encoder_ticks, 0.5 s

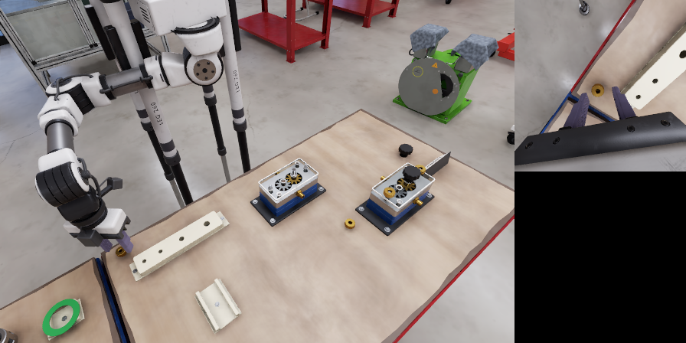R joints 111 87 -88 106 -92 93 -146, 498 -411 39, 0 1 -100, 63 78 0, 43. Torso joints 635. Base. Camera 988 -297 615, -60 35 -72, 57 82 -7
3312,3037,1045,3260,1002,3104,392,43,635,0,0,2048

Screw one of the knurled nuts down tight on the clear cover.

3319,3021,1020,3259,978,3084,386,43,635,0,0,2048
